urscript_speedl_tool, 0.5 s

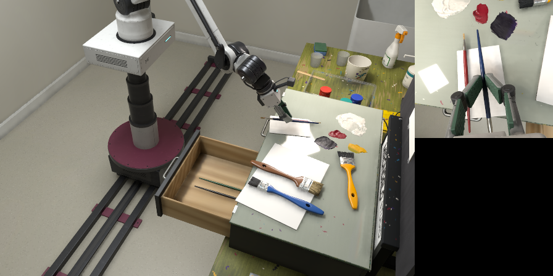R 308 877 1055, 61 79 -7, -12 0 -99, 7. Camera 1051, 1 68 73, 100 -1 0

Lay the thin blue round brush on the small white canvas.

speedl(in_tool([-0.012, 0.002, 0.039, -0.03, 0.00, 0.04]), a=5)
rq_move(255)
